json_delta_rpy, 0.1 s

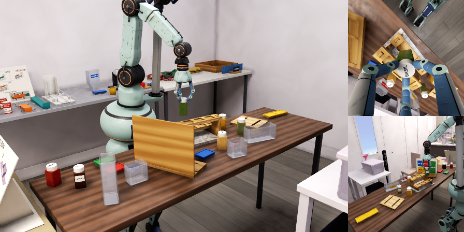R 289 118 1033, 1 -2 -100, -20 98 -2, 34, tips 0 -25 146, 22 12 146, -22 12 146. Base. Camera 1535 -922 1470, -75 59 -31, 62 78 -2

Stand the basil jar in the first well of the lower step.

{"arm": {"position": {"x": 5.0, "y": 25.1, "z": -3.6}, "rotation": {"roll": 0.0, "pitch": 0.0, "yaw": 6.7}, "grip": 0.13}}
